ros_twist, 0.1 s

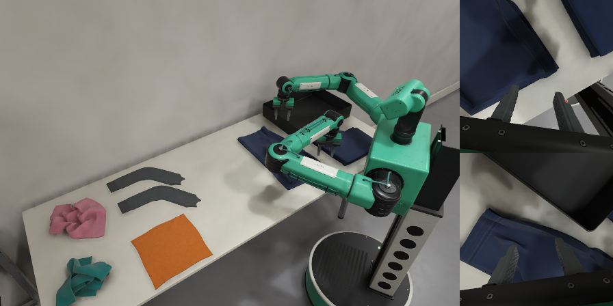R 628 -280 1001, -1 0 -100, -96 -27 1, 56. L 337 -101 977, 0 0 -100, -97 -25 0, 53. Base. Camera 194 1183 2039, 36 -67 -65, -90 -44 -3

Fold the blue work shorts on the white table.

right_twist: {linear: {x: 0.044, y: -0.003, z: -0.043}, angular: {x: -0.02, y: 0.05, z: 0.76}}
right_gripper: {position: 0.051}
left_twist: {linear: {x: -0.011, y: -0.040, z: -0.036}, angular: {x: 0.02, y: 0.01, z: 0.70}}
left_gripper: {position: 0.050}
cmd_vel: {linear: {x: 0.000, y: 0.000}, angular: {z: 0.00}}
